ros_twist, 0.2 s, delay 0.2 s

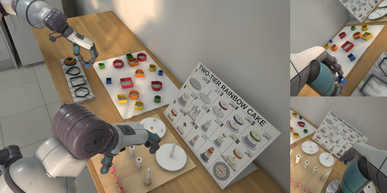R 518 -584 1127, 0 0 -100, 100 0 0, 119, tips 21 -14 152, 30 130 154, 6 130 155. L 668 110 952, 3 -1 -100, -86 50 -3, 16, tips 21 -40 152, 34 -80 155, 9 -72 152. Base. Camera 339 -887 1711, 42 58 -70, 84 -54 6

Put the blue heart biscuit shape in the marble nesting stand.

right_twist: {linear: {x: 0.000, y: 0.000, z: 0.000}, angular: {x: 0.00, y: 0.00, z: 0.00}}
right_gripper: {position: 0.119}
right_thumb: {thumb_x: 0.000, thumb_y: 0.000, thumb_z: 0.000}
right_index: {index_x: 0.000, index_y: 0.000, index_z: 0.000}
right_middle: {middle_x: 0.000, middle_y: 0.000, middle_z: 0.000}
left_twist: {linear: {x: -0.076, y: 0.064, z: -0.016}, angular: {x: -0.01, y: -0.02, z: -1.10}}
left_gripper: {position: 0.002}
left_thumb: {thumb_x: 0.000, thumb_y: 0.000, thumb_z: 0.000}
left_index: {index_x: 0.000, index_y: 0.000, index_z: 0.000}
left_middle: {middle_x: 0.000, middle_y: 0.000, middle_z: 0.000}
cmd_vel: {linear: {x: 0.000, y: 0.000}, angular: {z: 0.00}}
